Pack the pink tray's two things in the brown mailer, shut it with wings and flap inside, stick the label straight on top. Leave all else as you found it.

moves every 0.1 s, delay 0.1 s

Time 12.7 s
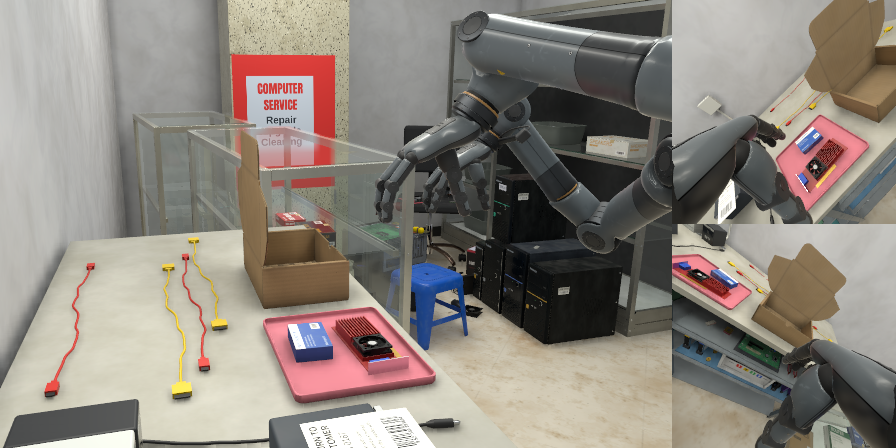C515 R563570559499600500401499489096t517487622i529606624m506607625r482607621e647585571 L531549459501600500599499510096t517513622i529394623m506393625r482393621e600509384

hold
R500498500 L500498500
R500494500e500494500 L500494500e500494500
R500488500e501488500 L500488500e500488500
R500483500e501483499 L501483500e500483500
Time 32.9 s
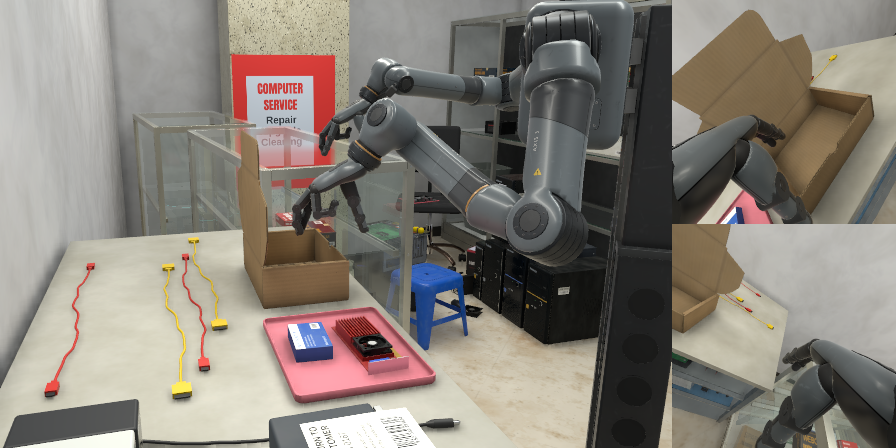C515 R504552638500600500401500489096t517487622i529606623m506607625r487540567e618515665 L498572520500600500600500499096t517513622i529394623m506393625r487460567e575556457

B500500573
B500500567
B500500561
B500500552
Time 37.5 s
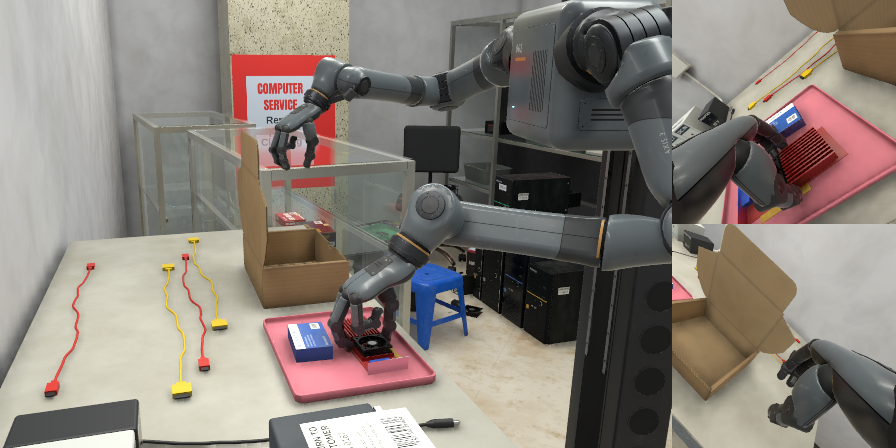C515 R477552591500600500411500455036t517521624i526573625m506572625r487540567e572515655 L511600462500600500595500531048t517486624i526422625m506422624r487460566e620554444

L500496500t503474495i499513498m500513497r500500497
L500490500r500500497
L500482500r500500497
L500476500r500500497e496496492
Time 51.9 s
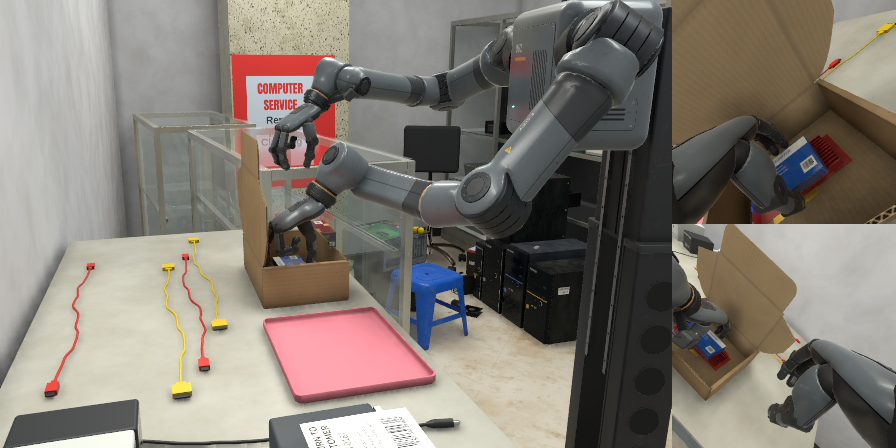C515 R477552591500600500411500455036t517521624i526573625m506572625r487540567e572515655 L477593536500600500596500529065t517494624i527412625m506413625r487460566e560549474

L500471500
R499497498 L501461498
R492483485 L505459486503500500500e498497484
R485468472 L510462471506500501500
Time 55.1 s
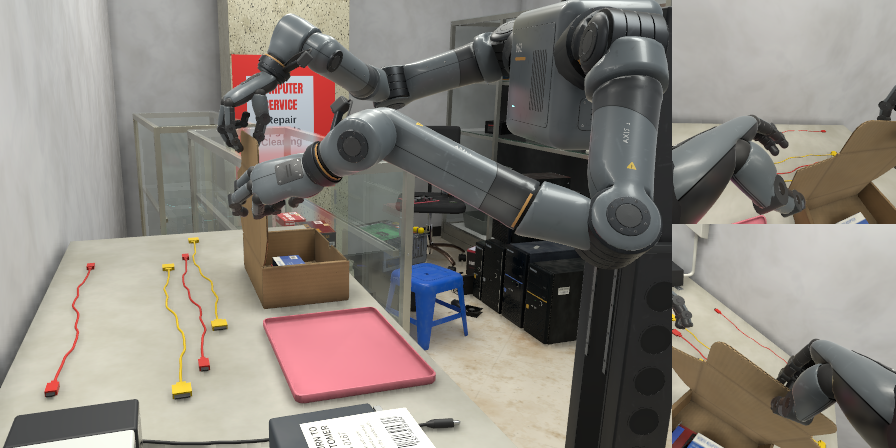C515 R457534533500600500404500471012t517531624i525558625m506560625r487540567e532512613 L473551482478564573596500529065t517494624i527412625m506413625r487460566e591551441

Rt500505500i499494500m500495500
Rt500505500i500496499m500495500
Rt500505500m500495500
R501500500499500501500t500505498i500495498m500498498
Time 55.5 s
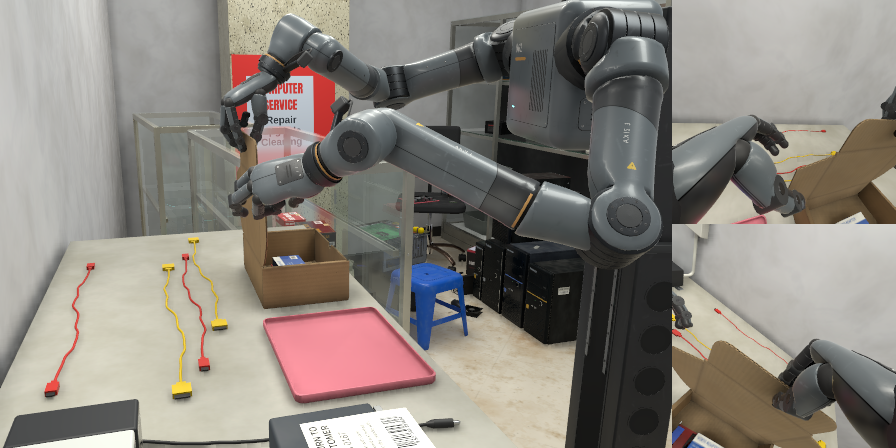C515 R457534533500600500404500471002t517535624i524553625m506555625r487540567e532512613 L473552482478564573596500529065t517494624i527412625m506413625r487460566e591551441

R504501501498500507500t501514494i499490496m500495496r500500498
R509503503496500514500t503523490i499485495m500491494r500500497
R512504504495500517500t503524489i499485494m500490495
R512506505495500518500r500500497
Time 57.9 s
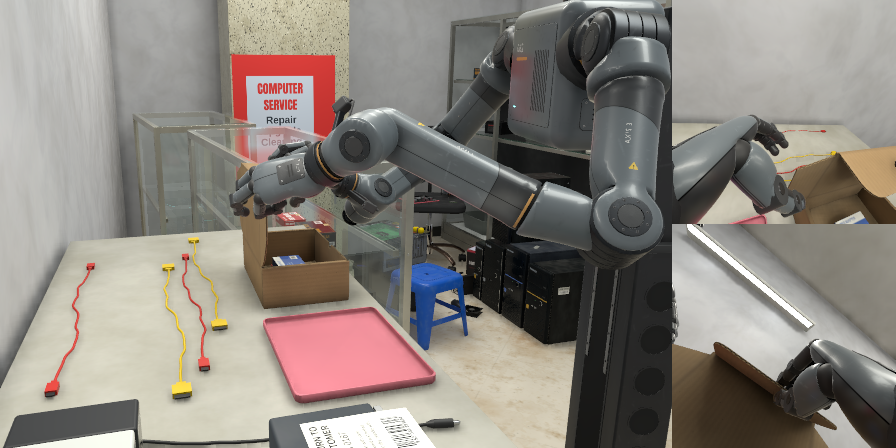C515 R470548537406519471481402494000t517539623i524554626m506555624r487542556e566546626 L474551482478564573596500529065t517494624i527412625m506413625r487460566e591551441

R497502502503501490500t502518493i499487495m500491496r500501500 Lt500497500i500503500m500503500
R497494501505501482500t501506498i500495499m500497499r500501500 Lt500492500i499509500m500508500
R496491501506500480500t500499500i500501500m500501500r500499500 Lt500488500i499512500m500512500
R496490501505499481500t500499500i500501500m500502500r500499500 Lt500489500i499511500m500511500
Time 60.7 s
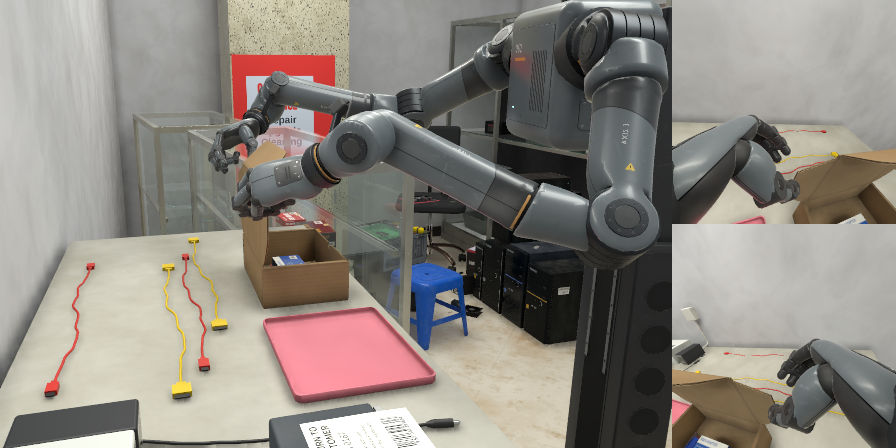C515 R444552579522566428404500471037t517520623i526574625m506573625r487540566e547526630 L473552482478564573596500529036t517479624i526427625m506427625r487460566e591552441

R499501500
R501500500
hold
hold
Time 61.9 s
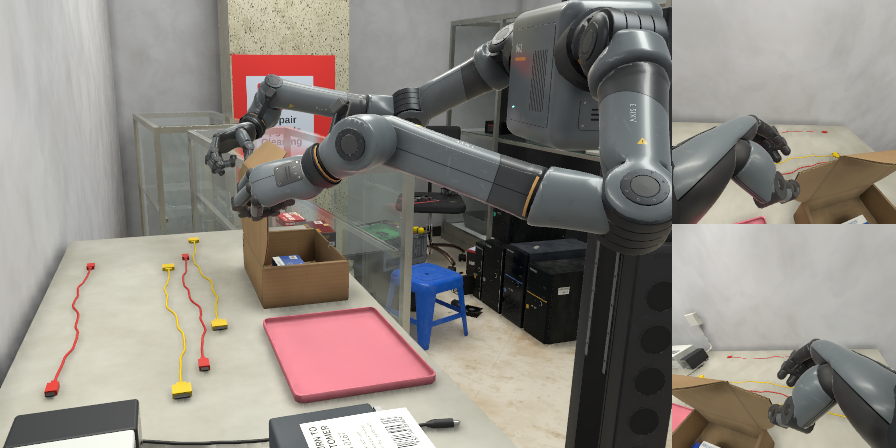C515 R443552579522564427404499470037t517520623i526574625m506573625r487540566e545525627 L472552482477564573596500529036t517479624i526427625m506427625r487460566e591542429

L500500498500499500500e497468477
Le495468480
L500500499e495469483
L500500498e494469486
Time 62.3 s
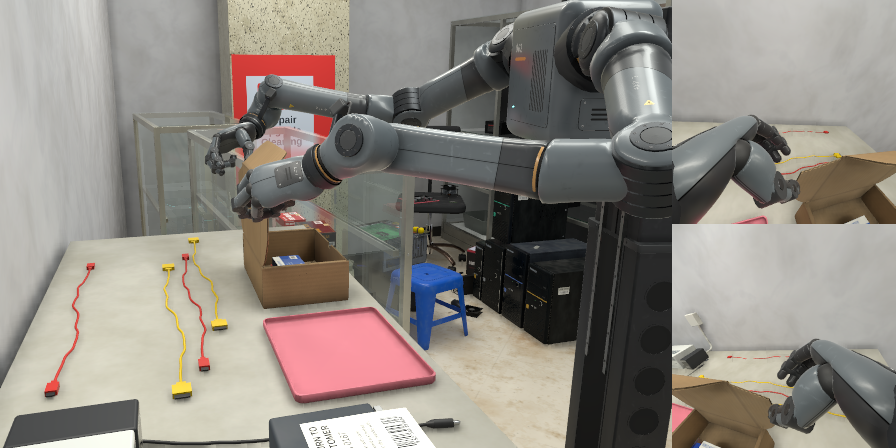C515 R443552579522564427404499470037t517520623i526574625m506573625r487540566e545525627 L473552482477564573595500530036t517479624i526427625m506427625r487460566e590528419

Le494470488
Le493473491
L500499499e494475493
R500501499t500503501i500495500m500496500 L500500500t500496500i500503500m500504500e495480495
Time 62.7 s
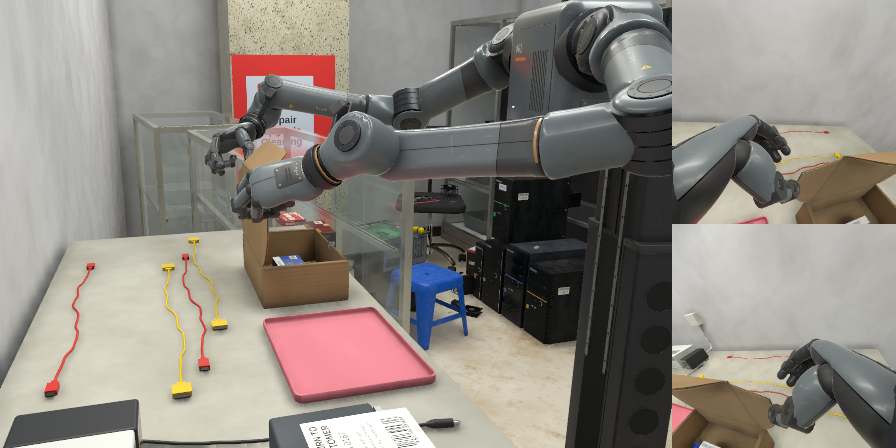C515 R443552579522564427404499470037t517520623i526574625m506573625r487540566e545525627 L473552482478564574596500529036t517479624i526427625m506427625r487460566e587515414

R502505495t500504501i499494500m500494500 L498505505t500495500i500505500m500505500e494496500
R503509490t500505500i499494499 L497509510499500500500t500495500m500505500e494511505
R504510488t500506500i499493500m500494500 L496510513t500495500i500505500m500505500e494516507
R504510488500501500500t500506500m500494500 L496511513t500496500i500505500m500505500e494517508
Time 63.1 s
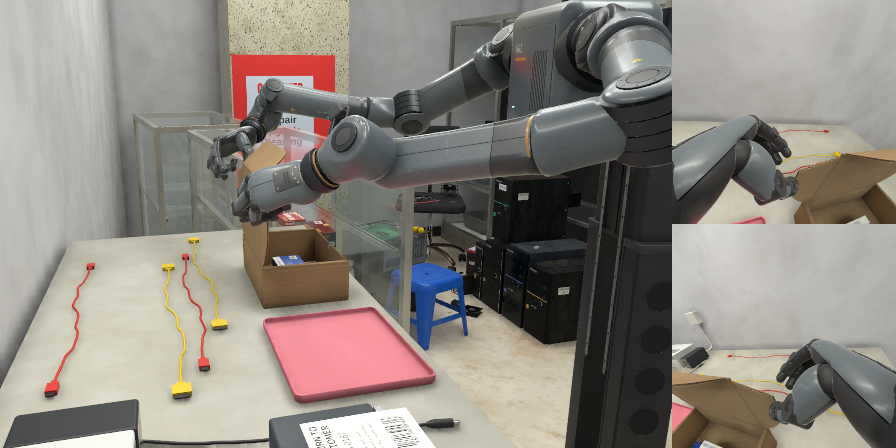C515 R444555576522564427404499470027t517525624i525567625m506568625r487540566e546526627 L472554485478564573596500529027t517474624i526431625m506432625r487460566e585513414

R504511488500501499500i500495500m500494500 L497511513t500496500i500505500m500505500e494517508
R504509489t500505500i499494500m500494500 L497510512t500496500i500505500m500505500e495514507
R503506493t500506500i499494500m500494500 L498506507t500496500i500505500m500505500e497509505
Rt500506500i499494500m500494500 Lt500495500i499505500m500505500e500503502
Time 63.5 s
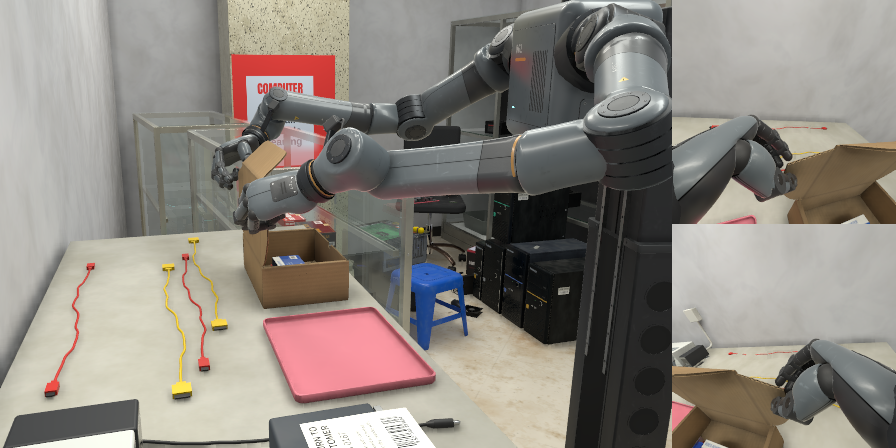C515 R446559571522564427404500471013t517531624i525560625m506560625r487540566e547530626 L470559490478564573596500529016t517470624i525437625m506438625r487460566e582520417

Rt500506499i499493499m500494499 Lt500495500i499505500m500506500
Rt500506499i499494499m500494499 Lt500495500i499506500m500506500
Rt500506500 Lt500495500i499506500m500506500
Rt500501500i500499500m500499500 Lt500495500i499506500m500505500
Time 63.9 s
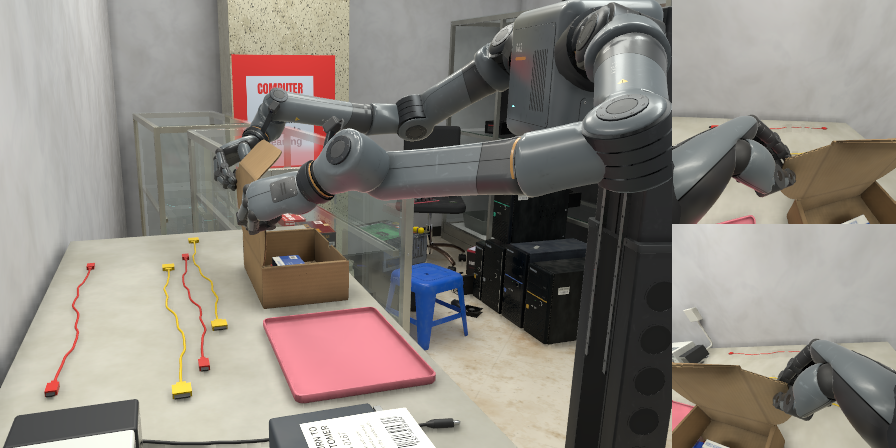C515 R446559571522564427404500471001t516536624i524553625m506553625r487540566e547530626 L470559490478564573596500529004t517465624i524444625m506445625r487460566e582520418

Rt501508497i500496498m500497498r500501499 Lt500498499i500502499m500501499
R500500500t502516494i499493497m500494496r500500497 Lt501491497i500504498m500504497r500499499
Rt503519492i499491496m500492495 Lt502484493i500506496m500507495r500500497
R500500501500502500500r500500497 L501500500500498500500t502481492i499508496m500509495
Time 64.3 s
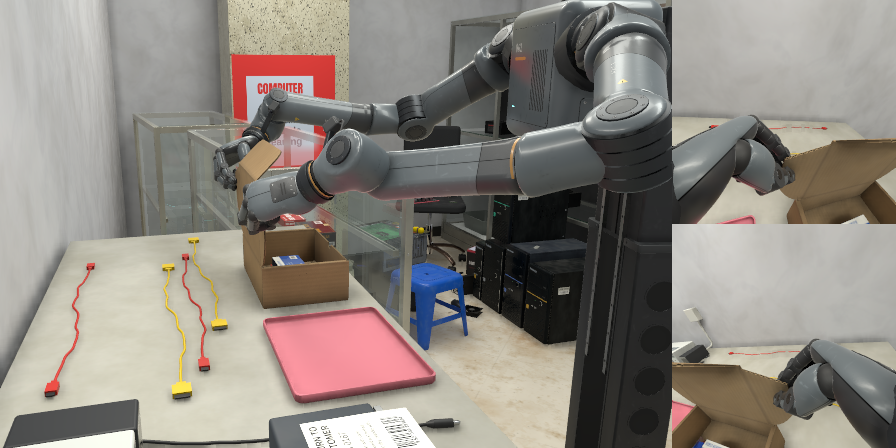C515 R446559571522564427404500471000t516538623i524553624m506553624r487540564e547530626 L470559490478564573596500529000t517462624i524447624m506447624r487460565e582520418

R502500501500508500500t503518493i499490496m500491496r500500497 L502500502500492500500t502482493r500500497
R504499502501514500500r500500497 L504500503500486500500i499509497r500500497
R506499502501516500500r500500497 L506500504500484500500r500500497
R507500501500517500500 L506500505500483501500r500500497
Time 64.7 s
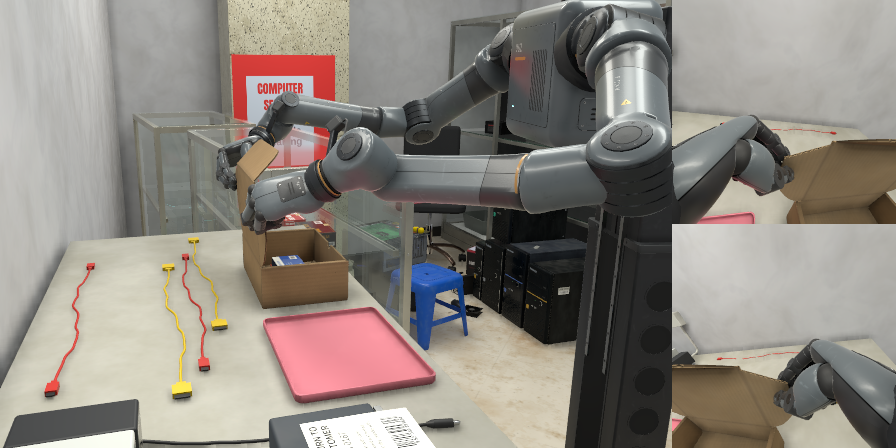C515 R446559571511565425401501485000t516538623i524552624m506553624r487540561e552532629 L471559490467564569590500543000t517461623i524447624m506447624r487460562e585528420

R507500500499517500500r500501497 L505500506500483501500e507529519
R509500498499517500500 L506501507500483500500m500510495r500499497
R510500497500516500500 L507501509500484500500
R512500495500514500500m500490494r500501499 L509501511500485500500
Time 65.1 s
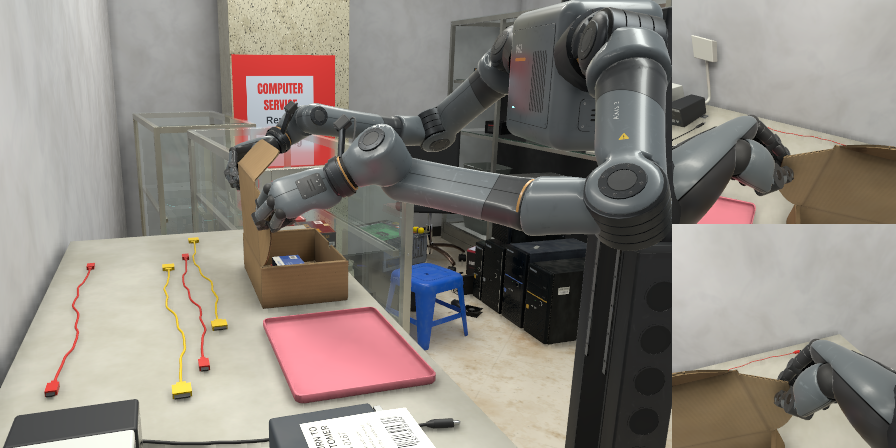C515 R449559572492565424401500511000t516539623i524552624m506553625r487541558e562538634 L473559491450564558576501565000t516461623i524448624m506446624r487459558e588540428

R513501494499514500500 L509501513500486500500r500499499
R512501493499514500500 L508501514501486500500
R512501492499513500500e516519485 L507501515501487500500
R511501492499512500500 L506501515500488500500
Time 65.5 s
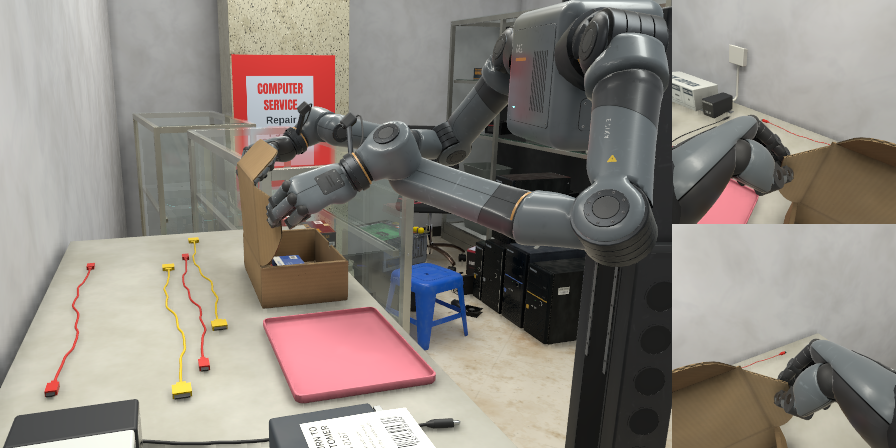C515 R453559571475565428405500533000t516539623i524553624m506553624r487542557e571546631 L476559494438564546560500580000t516461623i524447624m506447624r487458557e589549438

R511502492500513499500 L505501514500487500500e491511523
R511502492500513499500m500492497r500501499 L505501515500487500500e489510523
R510502491500512499500 L505501515500488500500
R510502491500512500500 L504501515500488500500
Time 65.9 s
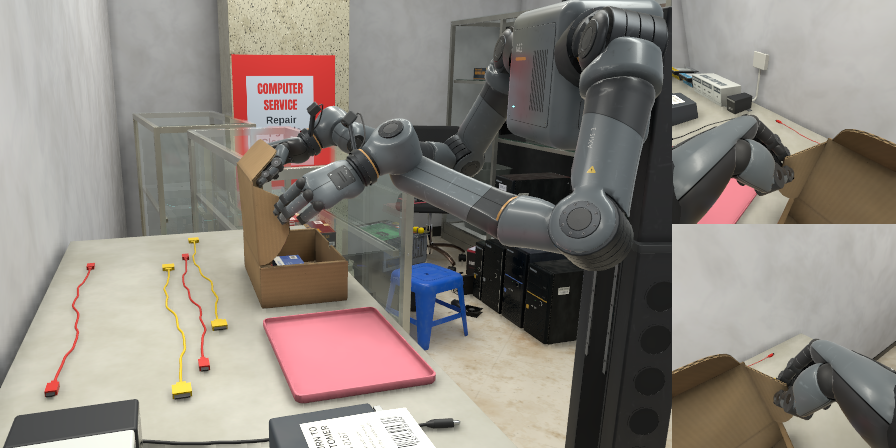C515 R458559569461564434414500551000t517538623i524553625m506552624r486542556e578553624 L479559498431564533543500590000t517461623i524446625m506448624r487458557e586554447

R509503490500513500500 L502500515500488500500t503483494i499510496m500508497r500499500
R509503489500513499500 L502500515500488500500
R508503488500512499500 L500500515500487500500
R506503487500512499500 L499499514500487500500
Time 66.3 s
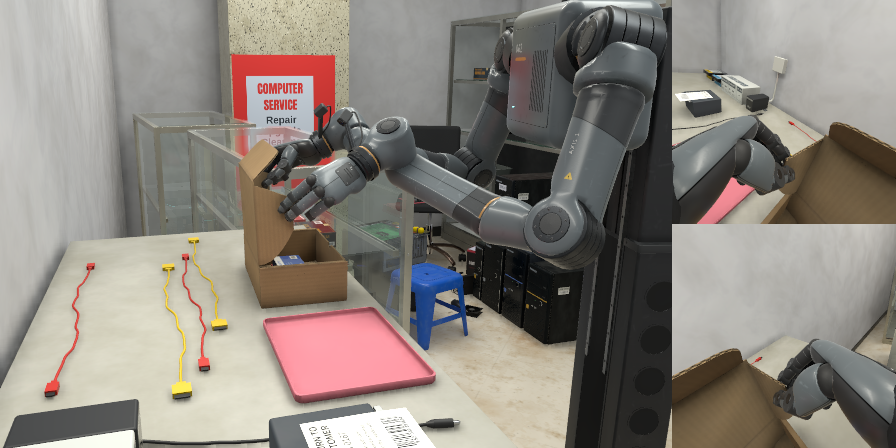C515 R461558566449564443425500567000t517538623i524554625m506551624r486543556e582559613 L480559503426564519525500597000t518462623i524446625m506449624r486457557e582557459

R505503486500512499500e499505478 L498499514500488500500
R503503487501510499500 L497499513500490500500e485498520
R502503490501506499500t501519493i499488495m500494497e496501491 L498499509500494500500t502481493m500505497e487496510
R501503493500502499500e496499500 Le492497501
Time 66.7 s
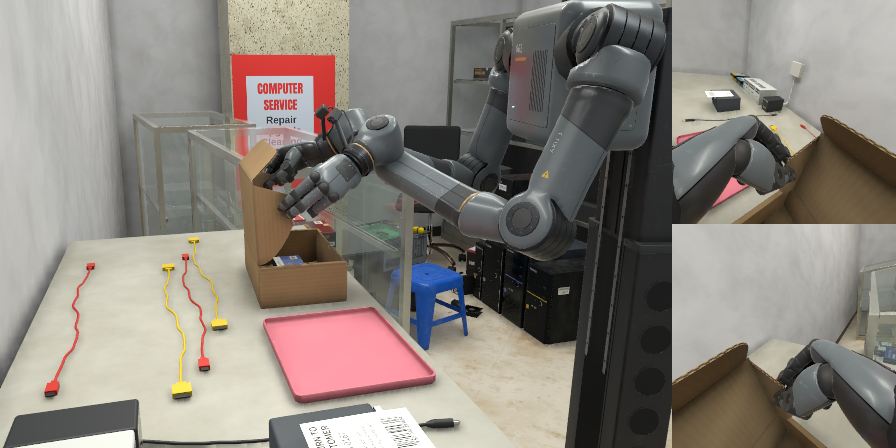C515 R463558562439564453438499578000t518538623i524554625m506551624r486543556e583562604 L479559507424564505507500600000t518462624i524445625m506449624r486457557e576558470

hold
R500503496
hold
R500503497 Lt500482493i499512495
R501504498 L500500503
R507508499 L506504505e507504504
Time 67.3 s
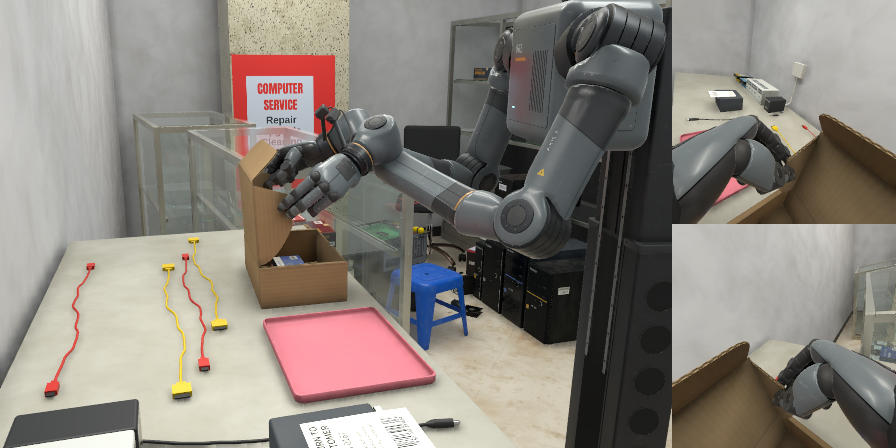C515 R463558562438564453439500580000t518538624i524554625m506551624r486543556e582561604 L479559507424564504506500600000t518462624i524445625m506449624r486457557e574557470

R513512501 L512508507e514506505
R516515502 L515511508e517507505
R515517502 L514513507e515506503
R513519501t500519493m500495497 L512515507
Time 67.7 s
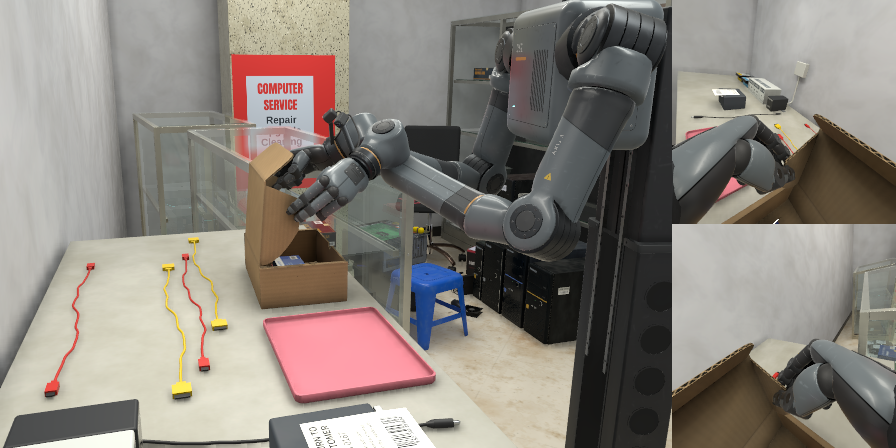C515 R468561563438563453439499580000t517538624i524554625m506551624r486543556e588562606 L484562509423564504505500600000t518462624i524445625m506449624r486457557e579559472

R512520500 L511516507
R511521500 L510517506
R510522500 L509518505
R508524501e511500505 L508519505
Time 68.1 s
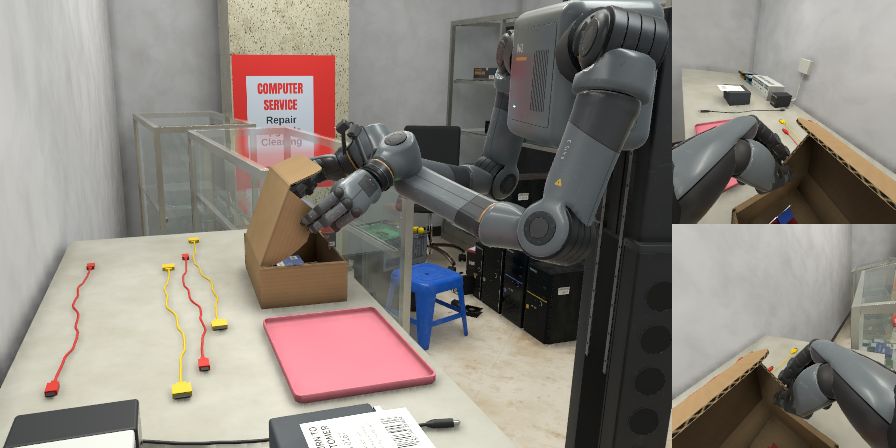C515 R473566565438563453439499580000t517538623i524555625m506552624r486543556e595563607 L489567511423563504505500600000t517462624i524445625m506449624r486457557e584561472

R507524501e509499506 L506520504
R505525502501497497500 L505520502500504499500e515503497
R502523503501495497500 L504518500501505499500e519504498
R501516502 L502511500e513503499
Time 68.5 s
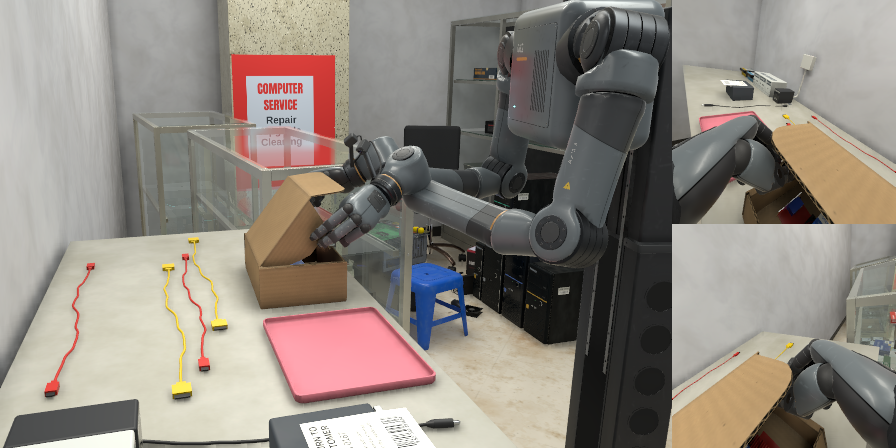C515 R477572566438563453439499579000t516538623i524555625m506552624r486543556e600563610 L493574511423563504506501600000t517462624i524444625m506449624r486457557e589562471

hold
R499507501500499498500 L498503502500502499500
hold
hold
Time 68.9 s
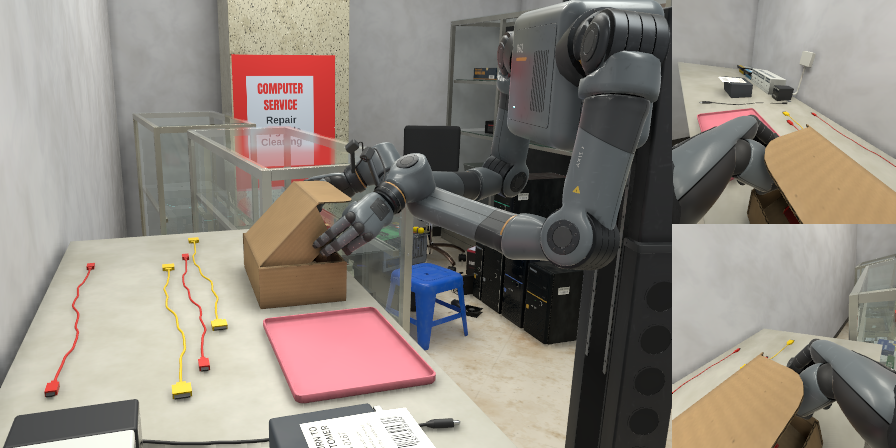C515 R478576567439563451437499577000t516537624i524555625m506552624r486543556e602563611 L494577511423563506509500600000t517462624i524445625m506448624r486457557e592563471

hold
Rt501513495i499491497m500496498
Rt500504499i500497499m500499499
Rt500499500i500501500m500501500
Rt500499500i500501500m500502500
Rt500499500i500502500m500503500
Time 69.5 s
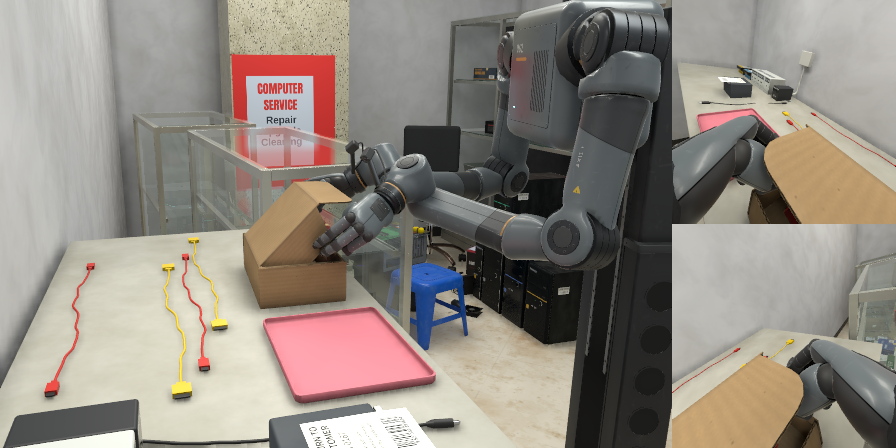C515 R478576567440563451437500577002t517536624i524556625m506552624r486543556e602563611 L494577511423563506509500600000t517462624i524445625m506448624r486457557e592563471

Rt500498500i500502500m500503500
Rt500494500i501507500m500508501r500499502
Rt500489500i501513499m500513501r500498506
Rt500485499i501515499m500516500r500498508 Lt502482492m500505497
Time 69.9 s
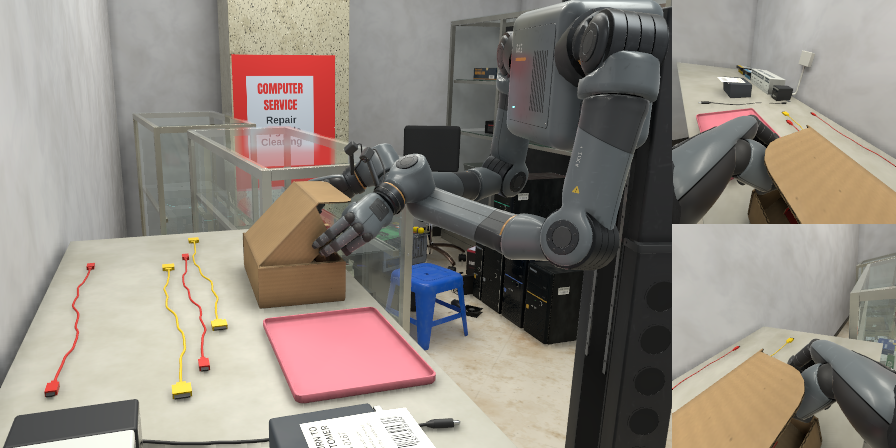C515 R478577567441564451436500577011t517532624i525561625m506558624r487542557e601563611 L494577511423563507509500600000t517462624i524445625m506448624r486457557e592563471

Rt500485500i501515500m500517500r500498506
Rt500490500r500500505
Rr500500503
Ri500501500 L500501502
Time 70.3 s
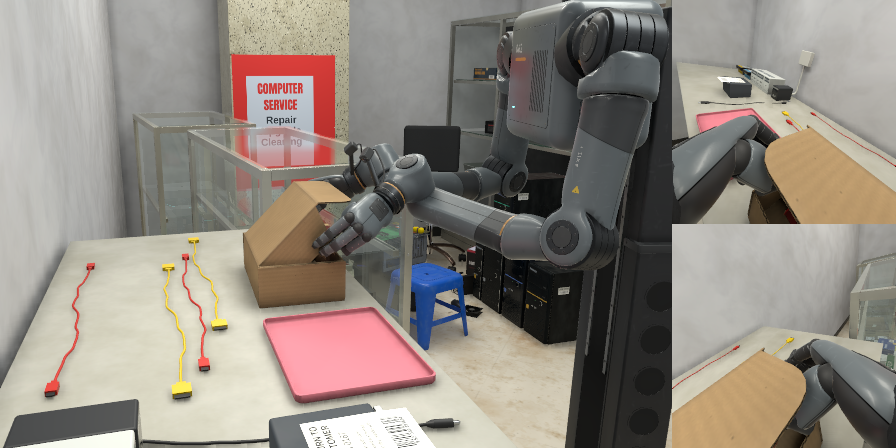C515 R478578567441564451436500577044t517516624i526577625m506577625r487540565e601562611 L494577511423563507509500600000t517462623i524445625m506448624r486457557e592563471

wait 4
R500499500
hold
hold
hold
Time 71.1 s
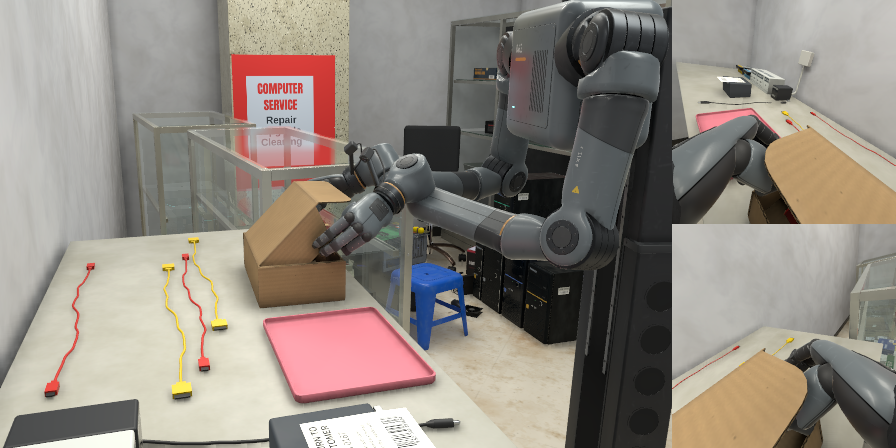C515 R478577567441564451436500577046t517515624i526578625m506578625r487540566e601562611 L494577511423564507509500600000t517462623i524445625m506448624r486457557e592563471

R505499501 Li499512495m500504498
R511499503
R518499506
R522497509501498499500
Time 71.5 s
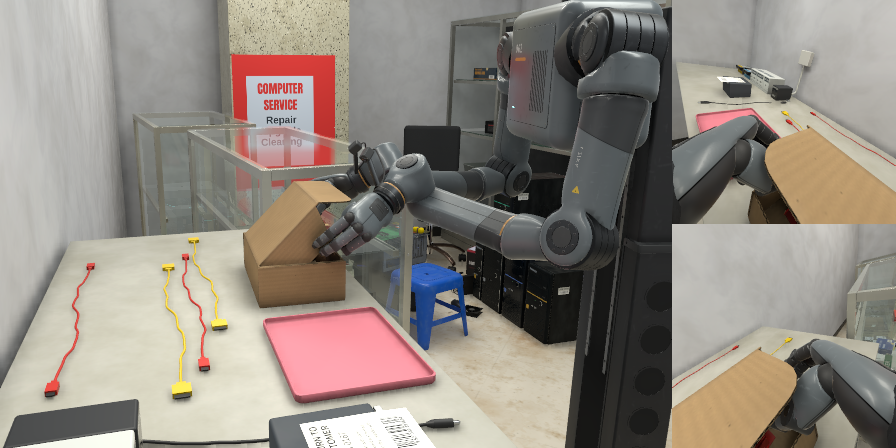C515 R481577568441564451436500577046t517515624i526578625m506578625r487540566e604562612 L494577511423564507509500600000t517462623i524446624m506448624r486457557e592563471

R520493516504491497500
R514489522506483496500e504479549
R507488524508479494500e493470560
R503486524509478494500e485462560
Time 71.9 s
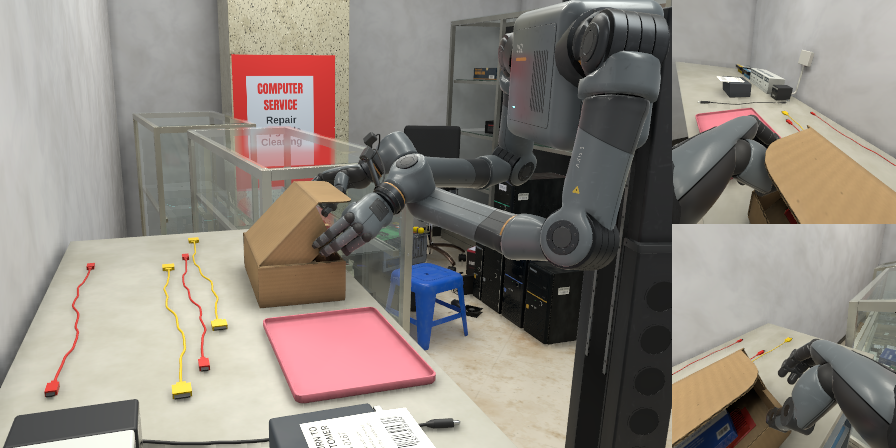C515 R489574575453570447424498565046t517515624i526578625m506578625r487540566e610557624 L494577511423564507509500600000t517462623i524446624m506448624r486457557e592563471

R501485523509478494500
R499483518510478493500
R495474507512479494500
R491467496514480495500
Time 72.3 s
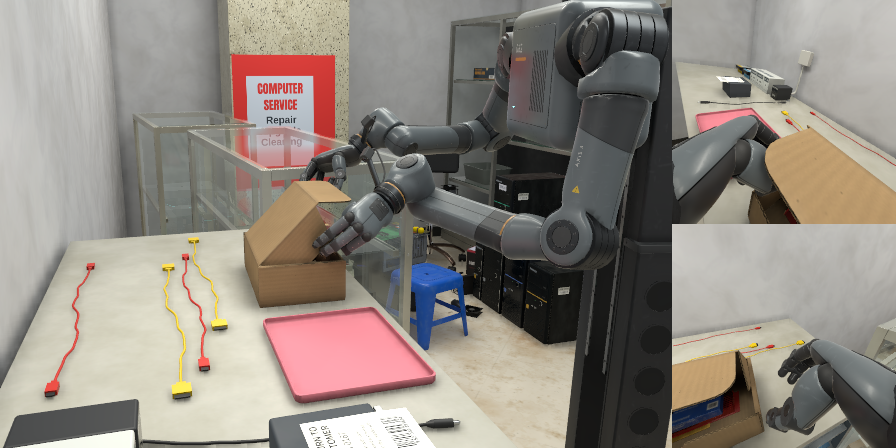C515 R490567584478582447407499536046t517515624i526578625m506578625r487540566e602539648 L494577511423564507509500600000t517462623i524446624m506448624r486457557e592563471

R488461486516482496500
R486459479517483496500
R487461473517483496500
R489468468516483495500
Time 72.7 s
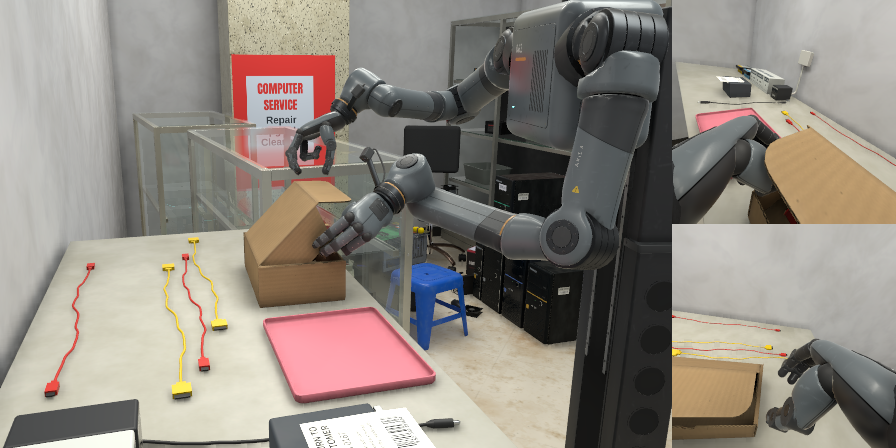C515 R485551578495594465400499509046t517515624i526578625m506578625r487540566e581523655 L494577511423564507509500600000t517462623i524446624m506448624r486457557e592563471

R495482455516483494500
R500496443516483493500
R503504438516484493500
R504507441514486494500
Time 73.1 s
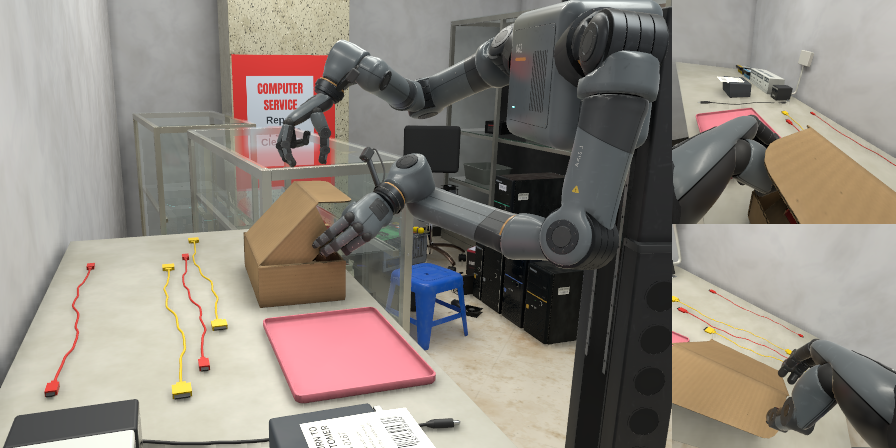C515 R485546558511599491402509484046t517515624i526578625m506578625r487540566e556519644 L494577511423564507509500600000t517462623i524446624m506448624r486457557e592563471

R505512454509490496500
R505516470504495498500 Li499512495m500503499
R505518482501498499500
R503516488
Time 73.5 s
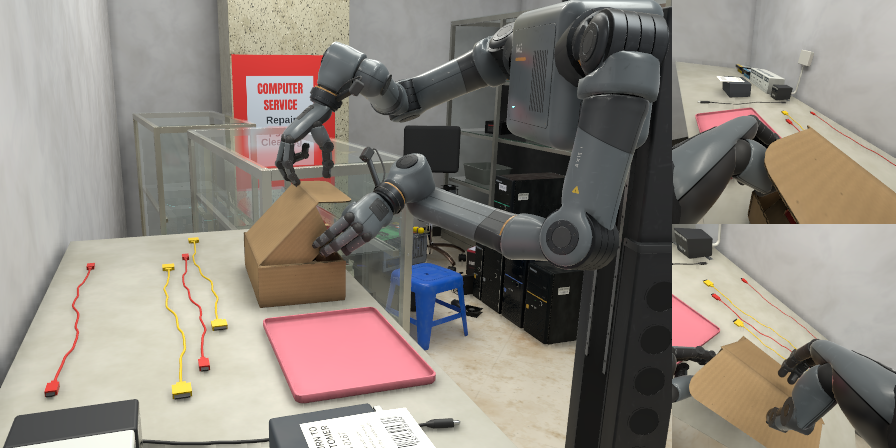C515 R487551540517598505405517474046t517515624i526578625m506578625r487540566e541519627 L494577511423564507509500600000t517462623i524446624m506448624r486457557e592563471

R502509493
hold
R500501500
hold
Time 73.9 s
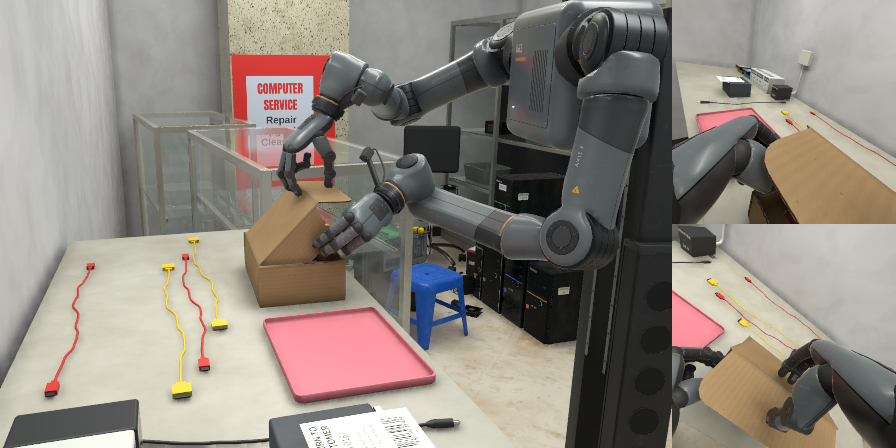C515 R488555538517598505405517473046t517515624i526578625m506578625r487540566e541521624 L494577511423564507510500600000t517462623i524446624m506449624r486457557e592563471

hold
Lt502482493
R500501503500501500500 Lt501491497i500506498m500501499
R501502505 Lt500501500i500499500m500499500
hold
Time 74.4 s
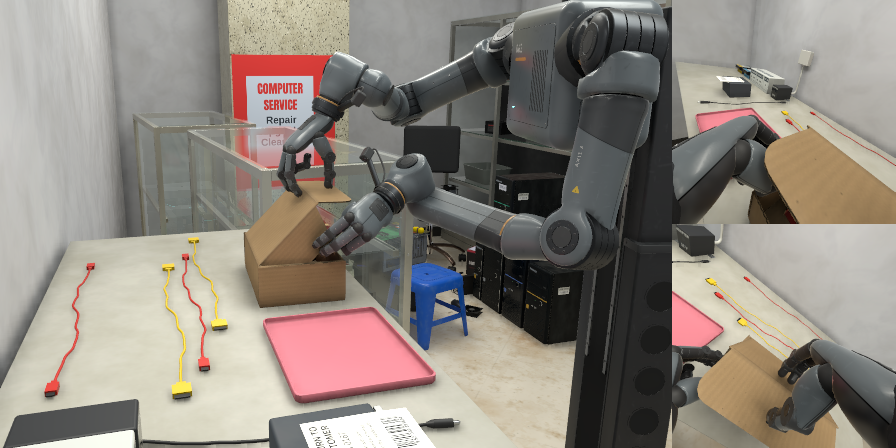C515 R488555539517599505405517474046t517515624i526578625m506578625r487540566e541522625 L494577511423564507510500600000t517463623i524445624m506448624r486457557e592563471

L499500500t500501500i500498500m500498500
Lt500502500i500498500m500497500
Lt500503500i500497500m500496500
L500499500t500509500i501490500m500489501r500501504
